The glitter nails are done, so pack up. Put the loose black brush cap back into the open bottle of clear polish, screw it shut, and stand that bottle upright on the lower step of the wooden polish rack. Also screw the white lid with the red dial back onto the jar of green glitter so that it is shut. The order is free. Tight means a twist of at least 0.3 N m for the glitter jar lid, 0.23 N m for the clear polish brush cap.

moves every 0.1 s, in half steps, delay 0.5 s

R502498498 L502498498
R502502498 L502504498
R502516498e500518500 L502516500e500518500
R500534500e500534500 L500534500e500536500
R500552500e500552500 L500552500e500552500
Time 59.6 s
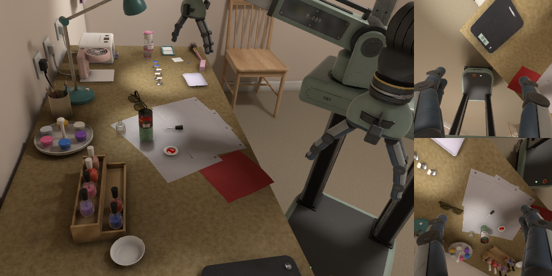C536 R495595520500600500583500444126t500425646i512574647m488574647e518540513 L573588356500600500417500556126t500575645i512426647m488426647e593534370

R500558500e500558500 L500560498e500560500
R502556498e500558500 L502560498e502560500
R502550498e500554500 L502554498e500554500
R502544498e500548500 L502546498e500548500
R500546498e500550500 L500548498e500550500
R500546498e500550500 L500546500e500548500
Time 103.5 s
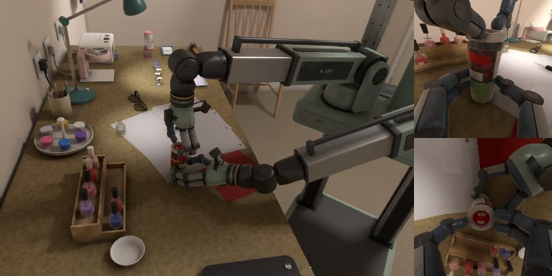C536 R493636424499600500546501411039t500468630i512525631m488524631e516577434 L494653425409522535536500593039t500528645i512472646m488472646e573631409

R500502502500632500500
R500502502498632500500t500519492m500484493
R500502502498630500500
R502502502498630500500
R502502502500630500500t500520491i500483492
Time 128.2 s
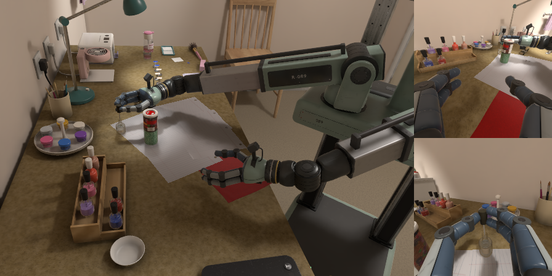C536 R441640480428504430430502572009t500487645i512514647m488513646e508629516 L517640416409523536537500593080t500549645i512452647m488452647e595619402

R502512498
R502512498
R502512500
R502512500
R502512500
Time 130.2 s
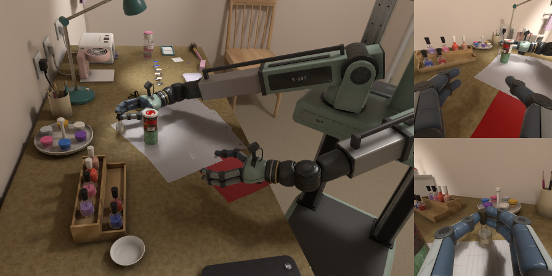C536 R441647480428504430430502572009t500487645i512513647m488512646e507635516 L517640416409523536537500593080t500549645i512452647m488452647e595619402

hold
hold
hold
hold
hold
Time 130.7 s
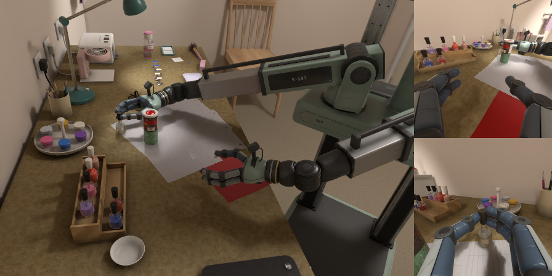C536 R441647480428504430430502572009t500487645i512513647m488512646e507635516 L517640416409523536537500593080t500549645i512452647m488452647e595619402

hold
hold
hold
hold
hold
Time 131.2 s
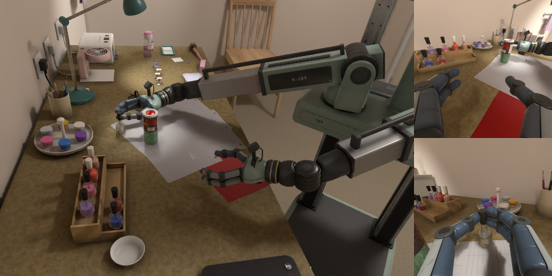C536 R441647480428504430430502572009t500487645i512513647m488512646e507635516 L517640416409523536537500593080t500549645i512452647m488452647e595619402

Rt500515493i500488495m500488495
Rt500506497i500495498m500495498
Rt500499500i500501500m500501500
Rt500497500i500503500m500503500
Rt500496500i500505500m500505500
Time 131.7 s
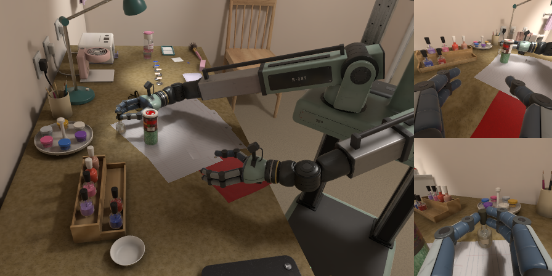C536 R441647480428504430430502572009t500487645i512513647m488512646e507635516 L517640416409523536537500593080t500549645i512452647m488452647e595619402

Rt500486500i500514500m500514500
Rt500482500i500516500m500517500
Rt500486500
hold
hold
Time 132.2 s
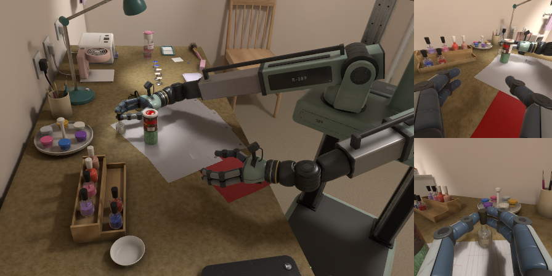C536 R441647480428504430430502572013t500485646i512515647m488514647e507635516 L517640416409523536537500593080t500549645i512452647m488452647e595619402

hold
hold
hold
R502510498506500496500
R500524498510500492500
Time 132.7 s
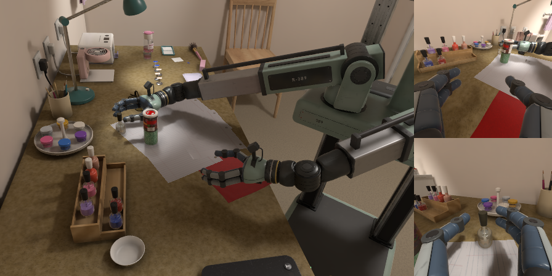C536 R441647480428504430430502572047t500468646i512531647m488531647e507635516 L517640416409523536537500593080t500549645i512452647m488452647e595619402

R500538498514500489500
R498546498517500487500
R498546496517500487500
R500542496517500487500
R500530498512500490500
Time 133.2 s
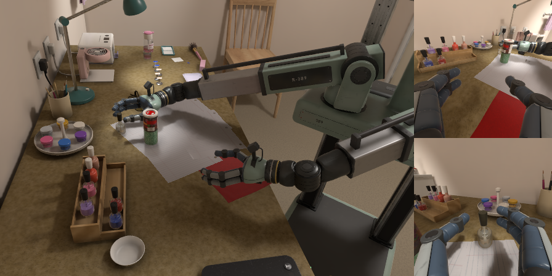C536 R441647480428504430430502572048t500467646i512532647m488532647e507635516 L517640416409523536537500593080t500549645i512452647m488452647e595619402

hold
hold
hold
hold
hold
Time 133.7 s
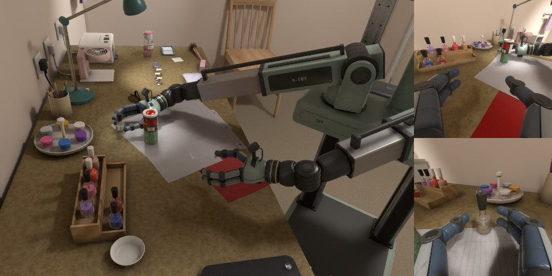C536 R440657479430518432430500572048t500467646i512532647m488532647e506636515 L517640416409523536537500593080t500549645i512452647m488452647e595619402

hold
hold
hold
hold
hold
